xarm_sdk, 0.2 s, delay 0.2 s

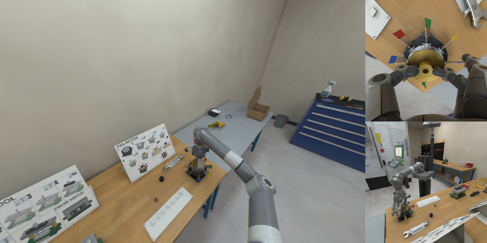R 649 184 114, 0 0 -100, 98 20 0, 28, tips 0 -28 158, 30 94 176, 0 24 160, -30 96 176. Base. Camera 28 175 870, 82 17 -54, 20 -98 0
arm.set_servo_cartesian([648.8, 183.9, 113.8, 179.8, -0.2, 101.8])
arm.set_gripper_position(159)
arm.move_thumb(0.0, -28.1, 157.5)
arm.move_index(30.3, 94.4, 175.9)
arm.move_middle(0.0, 23.7, 159.7)
arm.move_ring(-30.3, 95.9, 175.6)
base.move(0.0, 0.0, 0.0)

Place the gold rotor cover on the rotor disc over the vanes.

arm.set_servo_cartesian([648.9, 184.1, 104.6, 179.7, -0.2, 101.8])
arm.set_gripper_position(77)
arm.move_thumb(0.0, -16.4, 152.5)
arm.move_index(30.3, 95.3, 176.3)
arm.move_middle(0.0, 5.4, 151.3)
arm.move_ring(-30.3, 95.6, 175.8)
